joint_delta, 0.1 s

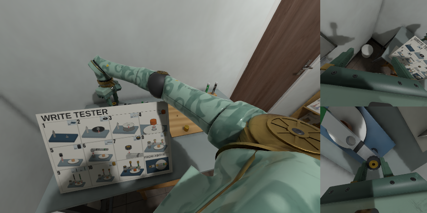R joints 91 13 -75 41 -143 116 141, 639 -183 121, 0 0 -100, -45 89 0, 37. L joints 67 119 -17 130 -87 87 0, 321 391 409, 68 -9 -73, -8 -100 5, 110. Torso joints 355. Base. Head -43 41. Camera 123 -57 500, 56 -52 -65, -68 -73 0

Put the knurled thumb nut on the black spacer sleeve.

R499499505498493504548490 B500500500
